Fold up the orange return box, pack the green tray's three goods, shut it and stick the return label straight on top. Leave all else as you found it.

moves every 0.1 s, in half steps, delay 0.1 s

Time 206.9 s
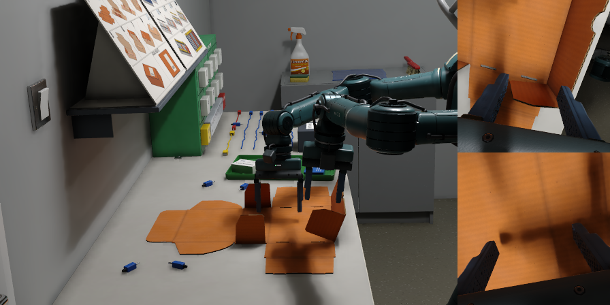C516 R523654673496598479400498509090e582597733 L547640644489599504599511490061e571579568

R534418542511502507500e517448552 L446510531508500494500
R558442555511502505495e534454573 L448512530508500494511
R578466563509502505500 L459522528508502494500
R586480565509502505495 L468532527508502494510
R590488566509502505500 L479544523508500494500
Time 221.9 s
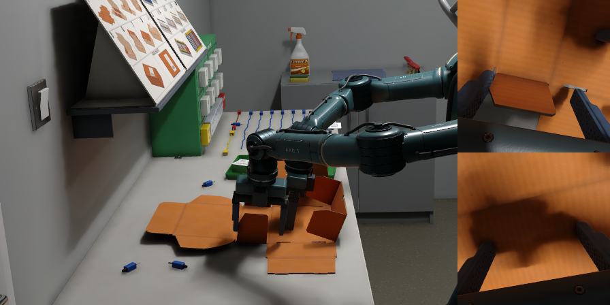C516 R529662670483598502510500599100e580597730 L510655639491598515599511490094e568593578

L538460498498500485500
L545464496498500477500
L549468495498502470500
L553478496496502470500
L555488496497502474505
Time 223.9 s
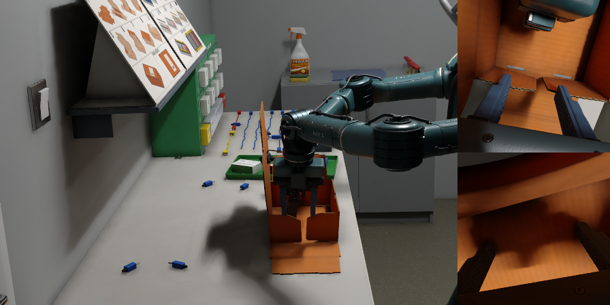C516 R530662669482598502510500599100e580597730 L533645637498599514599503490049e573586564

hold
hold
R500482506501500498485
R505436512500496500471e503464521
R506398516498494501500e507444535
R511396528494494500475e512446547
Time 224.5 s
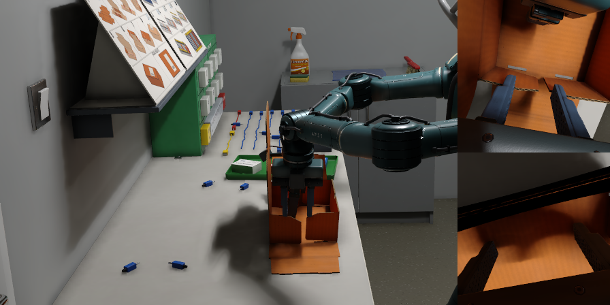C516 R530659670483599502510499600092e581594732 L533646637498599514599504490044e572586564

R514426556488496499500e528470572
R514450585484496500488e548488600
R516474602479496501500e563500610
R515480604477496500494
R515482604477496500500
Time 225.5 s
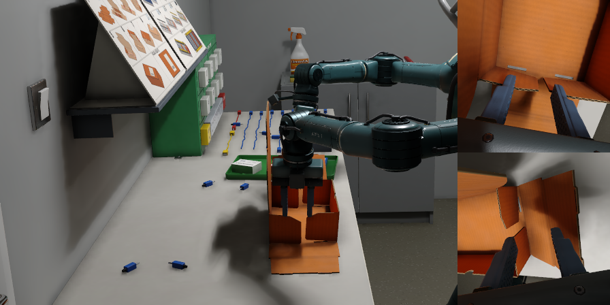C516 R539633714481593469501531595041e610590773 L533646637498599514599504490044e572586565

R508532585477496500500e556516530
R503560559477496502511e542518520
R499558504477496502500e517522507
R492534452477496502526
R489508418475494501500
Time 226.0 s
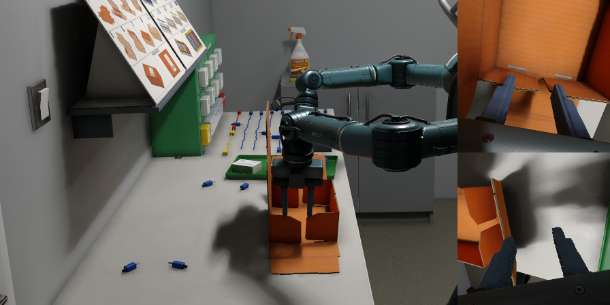C516 R541641731481584450497551586049e623594781 L533646637498599514599504490044e572587565

R489492410471494500519
R489492410471494500500
R488502414475496501495
R491510417483496502500
R494516422494498500480
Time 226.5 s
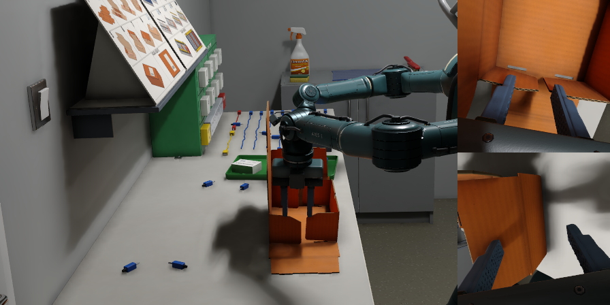C516 R539641709483570430492569572077e617601777 L533646637498599514599503490044e572587565

R495518432511502499500
R497520443528506497492e459476476
R496518460536506497500e457462476
R498518470538506498500e459466474
R497522481540508498500
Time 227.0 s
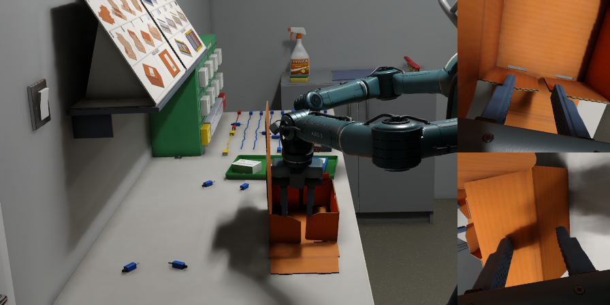C516 R539644693482577439494561579053e608599771 L533646637498599514599504490044e572586565

R497524489539508500500
R495526497540508505500
R491528502539508509491
R488528505538510512500
R489528509535510516487
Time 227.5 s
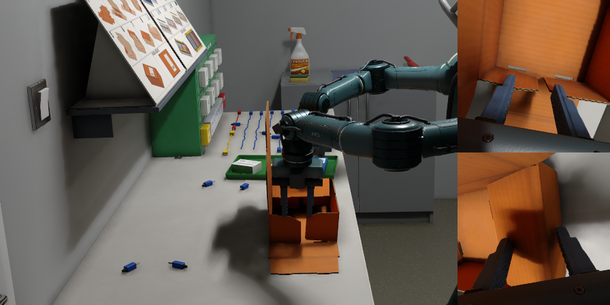C516 R538649690477592469499531595052e599593764 L533646637498599514599504490044e572586565

R489530509535510516500
R492534508536512512500
R492536512537514508500e464490455
R496536515536512506500e468496456
R496526514522508502500e481500472
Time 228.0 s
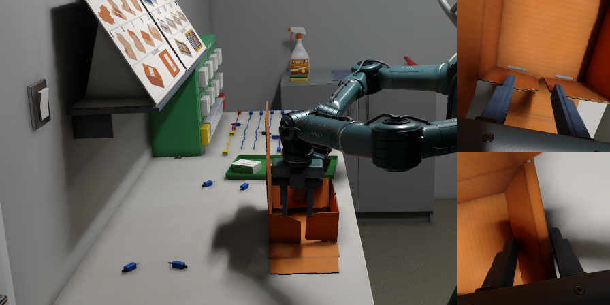C516 R537656692464593502507501600039e592590755 L533646637498599514599504490044e572586565

R498514508508504500490
R498506506500500500500
R498502506498498499482
R498502508496498499500
R498502508494498498469
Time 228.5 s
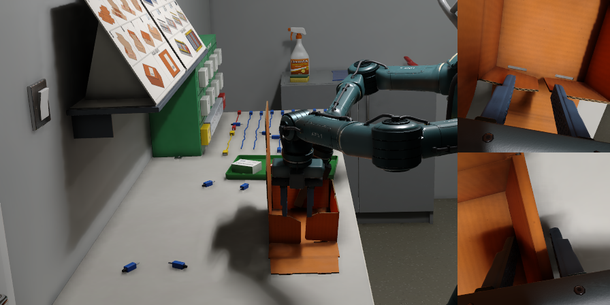C516 R536659694463592511510492599039e590590753 L533646637498599514599504490044e572586565

R498500506490496499500
R498496506487494501478
R498492501485494500500
R498490501489496501500
R499486498494498500500
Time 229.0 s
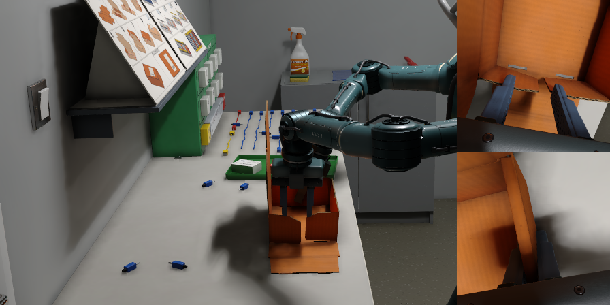C516 R536658696462593502506500600009e594591758 L532646637498599514599504490044e572586565

R499486496498498499500
hold
hold
hold
R493508496494498509505
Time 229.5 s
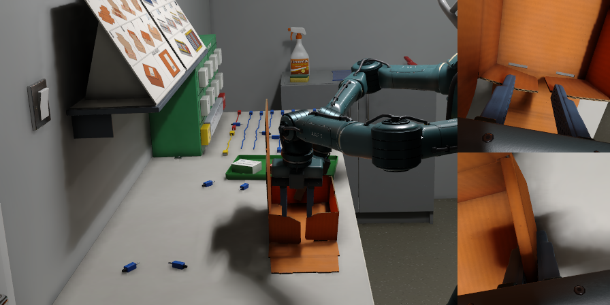C516 R536657696463593504506498600009e593590757 L532646636498599514599504490045e572586565

R488518497496500515500
R486526498499500520500
R484526500503502521510
R487530501503502513500
R493530502
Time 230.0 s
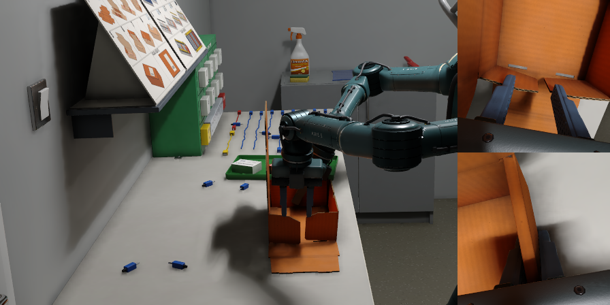C516 R534659696452587503506500600018e594593758 L532646637497599514599504490045e572586565

R495536503500500500500
R495538503
R495538505
R495534505504502501504 L501516496499500496503
R495518505 L501496490500496494503
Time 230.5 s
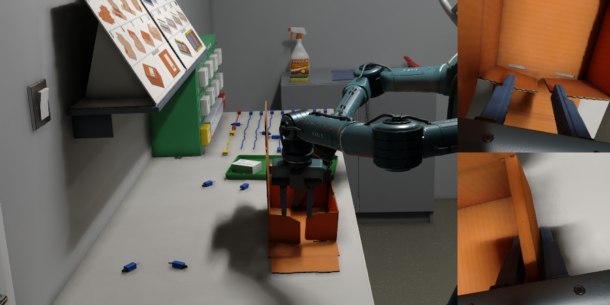C516 R534660695451587501505501600019e595594759 L532646637497599514599504490045e572587565

R495498505503502503505e498490499 L501476482500488494507
R493478504 L499476475499476496500
R497462505503502503504 L500486469497466495505
R501450504501502496500 L501498467497462495500e513488476
R507446504501500488503 L501502467499460498506
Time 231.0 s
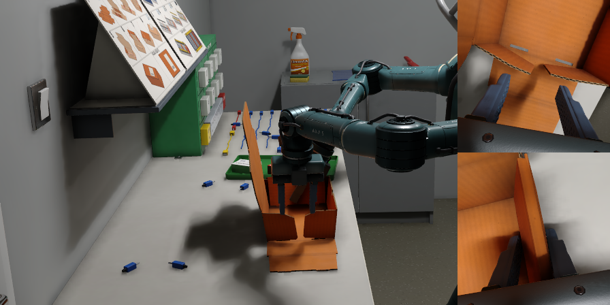C516 R533656696451587502506500600030e595591759 L532642631499599513600501506057e574585561

R507442504500500484500 L499504466499460498500
R508448500499500481500 L501506467497462495505
R505456489499500481500 L499506466497462495500
R504466476499500481500 L501506467499460496505
R501482459499500481500 L500508469499460496500
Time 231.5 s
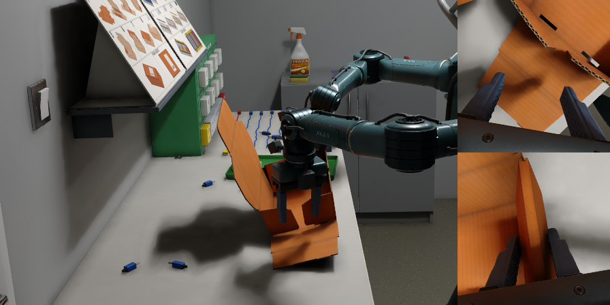C516 R535643696462593502506500600034e594583758 L533643624498599511593498536068e577584556

R495496449498500483503 L501510473499462498505
R494510445498500483500 L500512475497462497500
R494516447500500485497 L500514477497460495505e506496491
R495530457499500487500e475508454 L499518479497460495500
R498544470e484514469 L499520481499462498505
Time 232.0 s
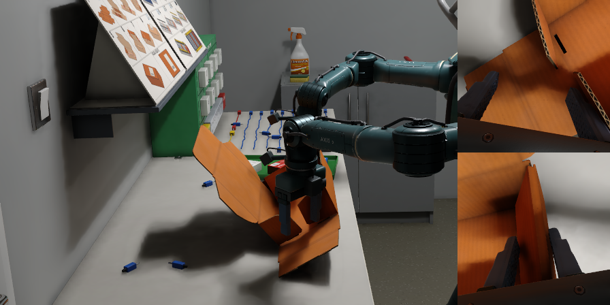C516 R534641683479598501506500600035e586583746 L533645616498600508572496569083e580585552

R498554485499500498500 L500524484499462498500
R500558494 L499526487499462496506
R499560498 L499528489497460495500
R501558498 L498532491497460495505
R501548498 L500534492499462498500
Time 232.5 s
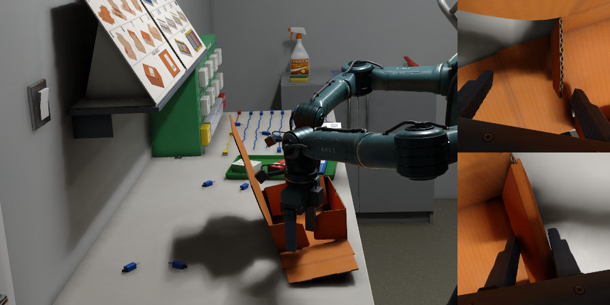C516 R534654679482598500506501600035e584589741 L533651612499600506543495590094e580586551

R500540500 L500534494499462498505
R500538500 L500532494499462498500
R500536500 L500532494499464496500
R501526502 L499520496499476498500
R501526502
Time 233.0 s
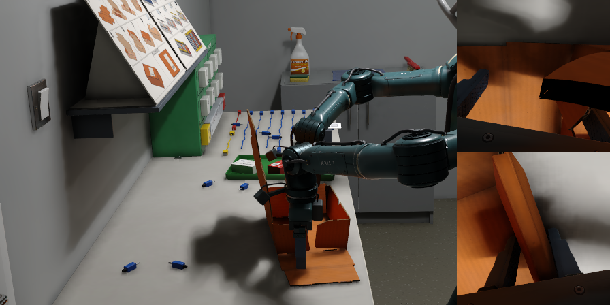C516 R534662678482598500505501600035e584594740 L533660610500600504510496599104e580590551

hold
hold
hold
L502456501e502476494
L505414503500502500496e506456491
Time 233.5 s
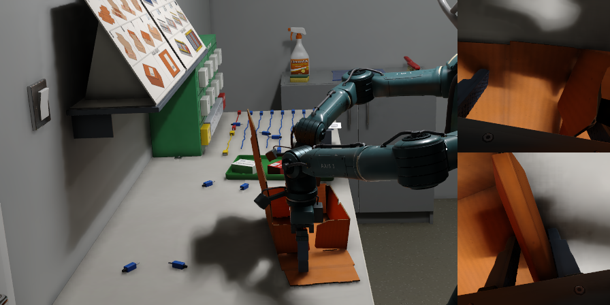C516 R534662678482598499505502600035e584594741 L533660610500600503506497600104e580591551

L507404506502512501500
L509430506502524501494
L504454507501532502500
L502476509501536502494
L500490506501538502500
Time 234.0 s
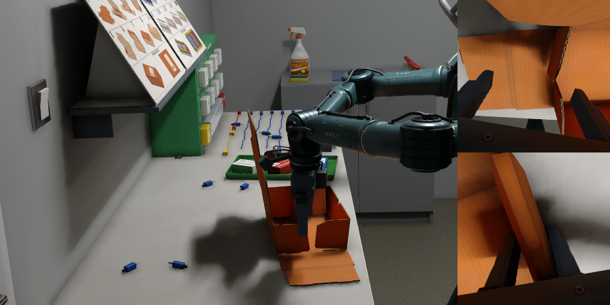C516 R534662678482598499505502600035e584594741 L535641611499600505520496598094e582582549

L500494506501540504494
L500496506501538504500
L500496508501538502495
L500498508501538502500
L500500508501540504494e500498500
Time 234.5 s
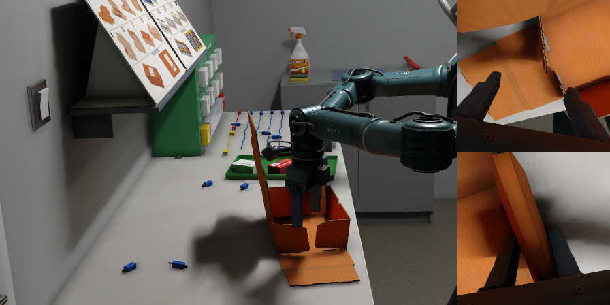C516 R534662678482598499505502600035e584594741 L536639613497600506552496585077e582582549

L500500506501540504500e503494497
L500498506503538503494
L502500507501538502500
L500500508501538504494
L500502508501538504500
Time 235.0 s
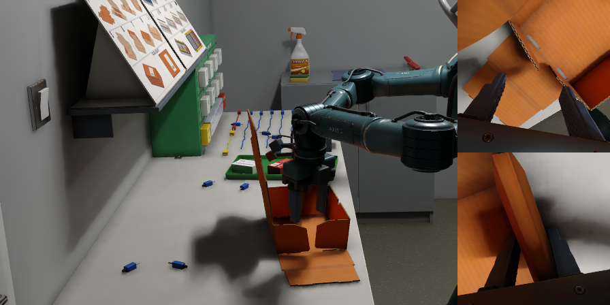C516 R534662678482598499505502600035e584594741 L537638615496600509581498559061e582582549

L500500508503538503495
L502502509503538503500
L502502509501538504494
L500504508501540504500
L499508512501538502497
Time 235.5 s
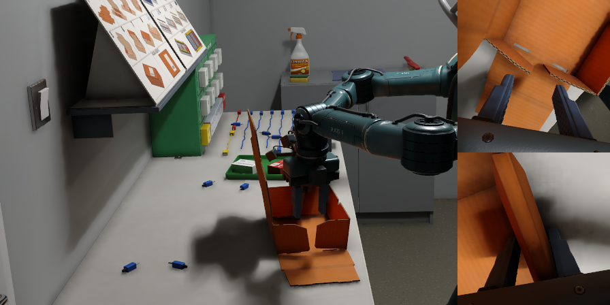C516 R534662678482598499505502600035e584594741 L538638617496599512595500531048e582583549

L499524520501530502500e494502509
L500540525501522502500
L497548518500512500500
R499524502506500500500 L497544505500504500500
R498514501509496506500 L498528501
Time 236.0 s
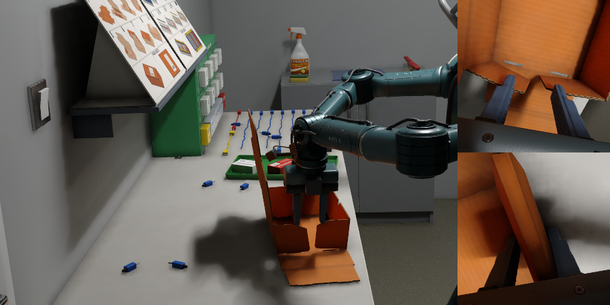C516 R534662678482598499505502600035e584594741 L538645622497599514600502507044e580586551

R496502501512490516503
R493490502513486522500 L498526499
R491480502512486524490e501474504
R490482508507492519490 L499526498
R491492512501496513472
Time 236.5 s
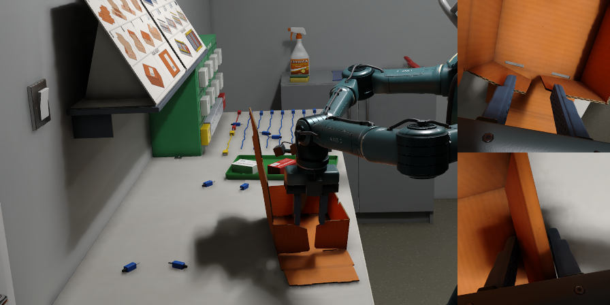C516 R533659679466594504496494600032e584591742 L538645622495599514600504507043e580586551

R493500511492498506500
R494496507487496501471
R496492501488494499500
R497490497490494499500
R499488496
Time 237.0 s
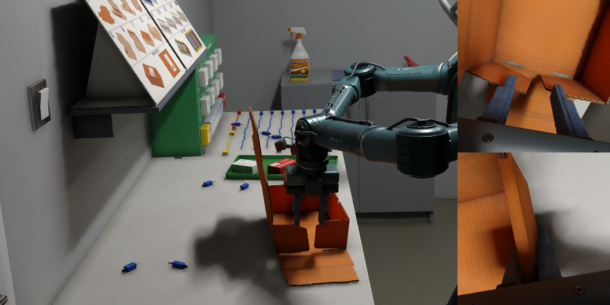C516 R532658681463593498493500600010e587591747 L538645622495599514600504507043e580585551

R499486496496498501500
hold
hold
hold
hold
R493506496490498508500
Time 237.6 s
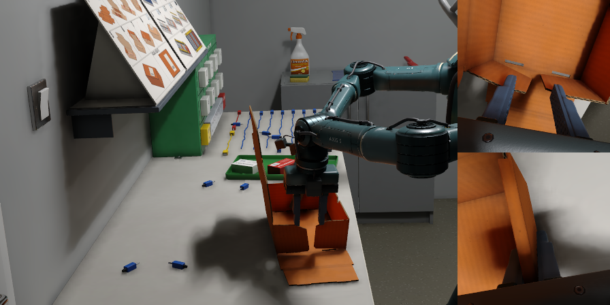C516 R532657681462593501494497600009e586590746 L538645622495599514600504507043e580585551

R488516497492498514500
R484524498494498523500
R484526498496498524500
R486526498499500518500
R488530499503502513500
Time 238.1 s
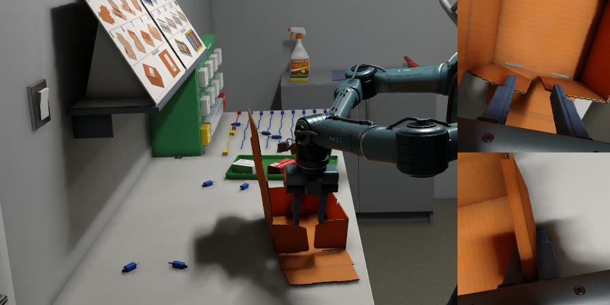C516 R531660681455589497493500600009e587592748 L538645622494599514600505507043e580585551

R490538499
R492544500
R492544500502502509500
hold
hold
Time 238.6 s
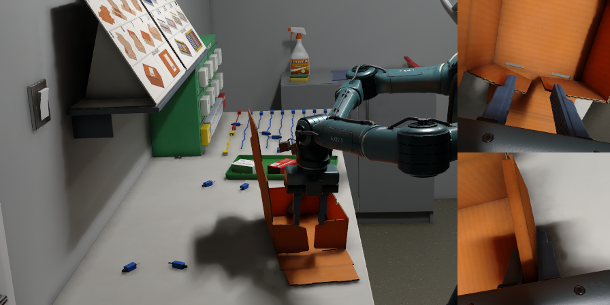C516 R530660681453588497494500600009e587593748 L538645622494599514600505506043e580585551

hold
R492522500500500508508e500506500
R490504499501498513510e503498505
R489490503509496519504e499494498
R488486507520498524500e492490485
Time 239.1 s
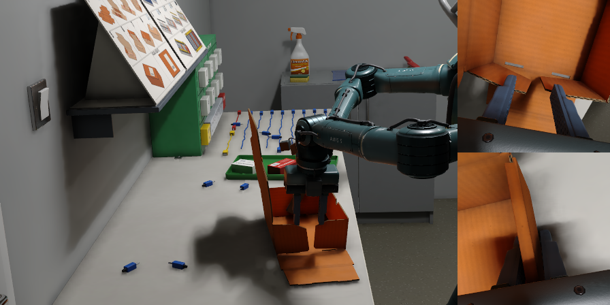C516 R530659681451587496493500600018e587592748 L538645622494599514600505506043e580586551

R488486507529500524505
R490486506530500520509
R490490506527498516500
R490496506524498513500
R491510504516498510500
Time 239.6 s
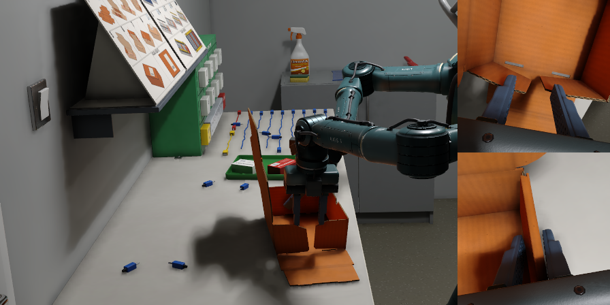C516 R528655682436575514492476597023e585589743 L538645622495599514600505506043e580586551

R493524502506498510500
R493532502500498508497
R495540503500498506500
R495546503500498506500
R497550503
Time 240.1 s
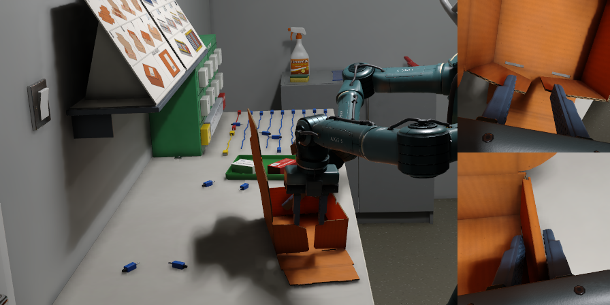C516 R527655682430570516493471595024e584591741 L538645622494599514600505506043e580586551

hold
R497550503
hold
hold
hold
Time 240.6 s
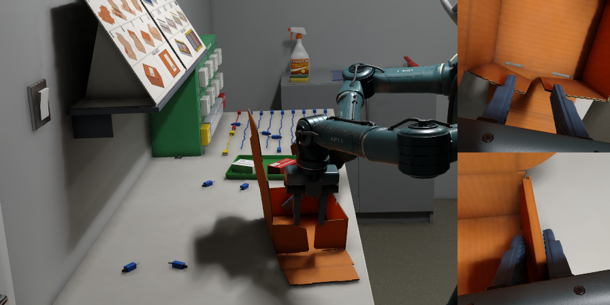C516 R527656682431570516493471595024e584591741 L538645622494599514600506506043e580586551

hold
hold
hold
hold
hold
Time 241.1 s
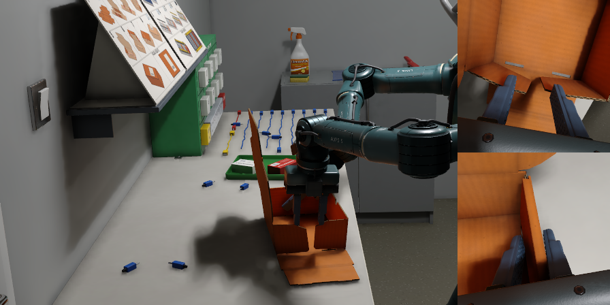C516 R527656682431570516493471595024e584591741 L538645622494599514600506506042e580586551

hold
hold
R497548503501498504510
Re499518496
hold
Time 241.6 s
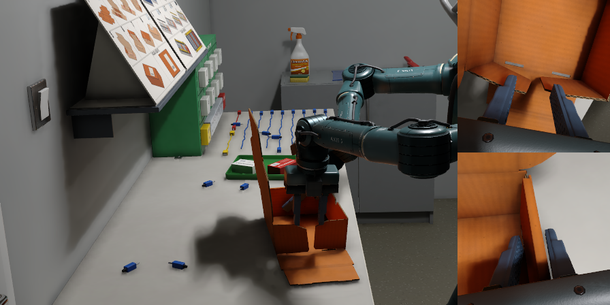C516 R527656682431570516492471595033e584591741 L538645622494599514600505506042e580586551

hold
hold
R497530503497502503500
R501510502495504497500
R503498503489506489500
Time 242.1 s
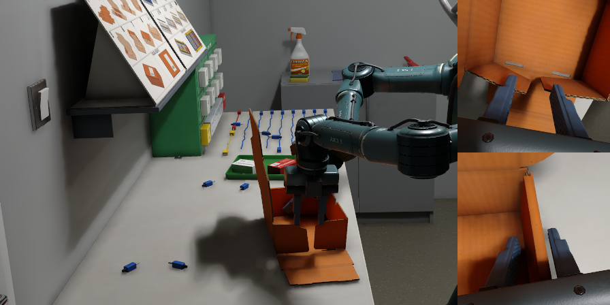C516 R527656682433573515491472596035e584590741 L538645622494599514600505506041e580586551

R506492502480506482500
R509492498473506476500
R510496494472504472500
R505500495479502478500
hold
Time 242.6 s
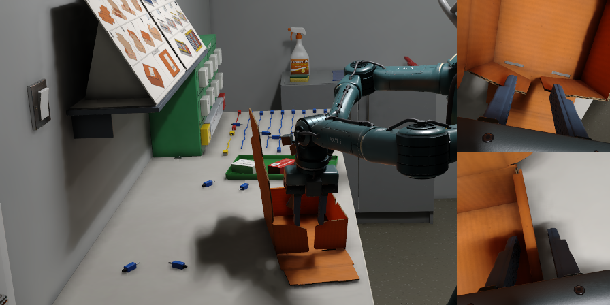C516 R530655682451587503493492599035e586589746 L538645622495599514600504506041e580586551

hold
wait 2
R498504499
R498506499
hold
hold
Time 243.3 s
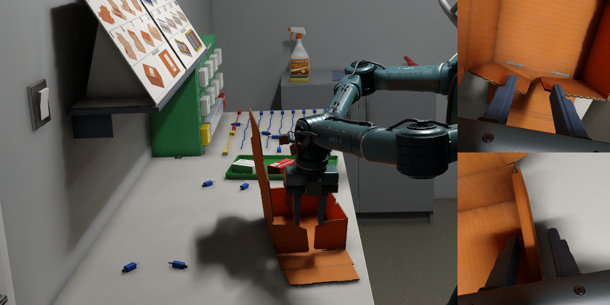C516 R530655682452588501492495600035e587590747 L538645622495599514600504507041e580586551

R498500499499500498500e499492498 L502520499
R500484500498500493500 L502496494
R501466502496500491500 L503472488500494494510
R503456503497500489500 L501466480501480496500
R506454502497500487500 L502476469499468496508
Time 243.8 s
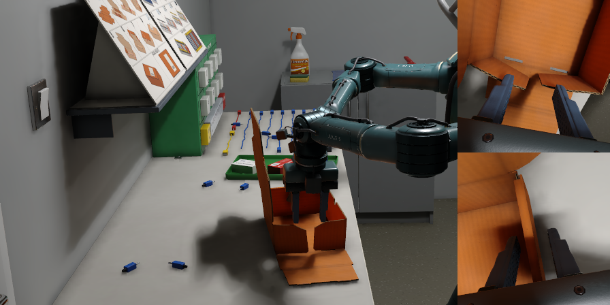C516 R530651682457590500492497600035e587587748 L538642620497599513600502509051e581585550

R505456497497500487500 L504496464499462496500
R504460493498500485500 L502504463499460496505
R503472480498500485500 L503506466499460496500
R503486466500500485500 L504506464499460496506
R502498455500500485500 L503506466499462496500
